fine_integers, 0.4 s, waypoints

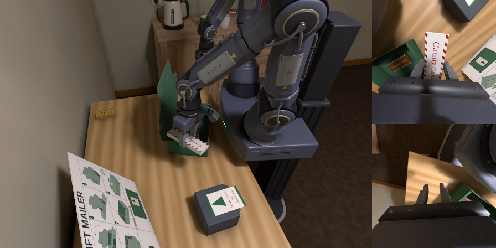R 228 -249 152, 0 0 -100, -50 87 0, 28. L 341 200 175, 4 0 -100, 65 76 3, 49. Base. Camera 373 749 758, -4 -73 -68, -100 6 -1
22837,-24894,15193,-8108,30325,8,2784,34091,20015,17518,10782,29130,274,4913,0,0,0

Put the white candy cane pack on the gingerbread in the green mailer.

22829,-24892,15190,-8105,30324,11,2784,32543,10811,14837,17794,25683,118,3943,8,0,0
